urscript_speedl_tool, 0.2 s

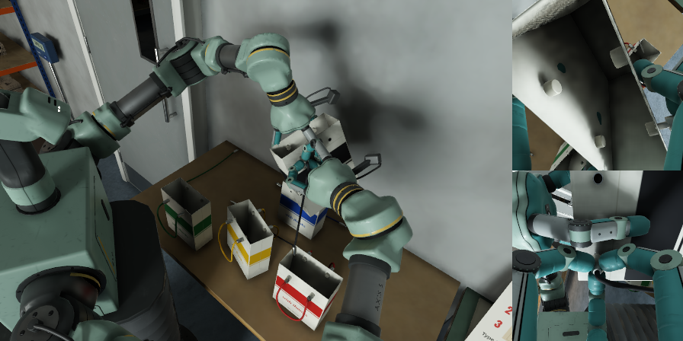R 124 439 511, -33 27 91, 2 96 -28, 6, tips 0 -12 132, 10 5 133, -9 4 132. L 146 467 574, 46 89 -3, 42 -24 -88, 73, tips 0 47 146, 37 -23 146, -34 -25 147. Base. Camera 1801, 4 68 73, 100 -6 0

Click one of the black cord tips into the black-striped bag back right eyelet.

speedl(in_tool([0.001, 0.001, 0.020, 0.00, 0.00, 0.00]), a=5) # right
rq_move(238) # right
set_thumb([0.000, 0.000, 0.000]) # right
set_index([0.000, 0.000, 0.000]) # right
set_middle([0.000, 0.000, 0.000]) # right
speedl(in_tool([-0.002, -0.002, -0.002, -0.02, -0.02, -0.04]), a=5) # left
rq_move(152) # left
set_thumb([0.000, 0.008, 0.003]) # left
set_index([0.000, 0.000, 0.000]) # left
set_middle([0.004, -0.001, -0.005]) # left
set_base([0.000, 0.000, 0.00])
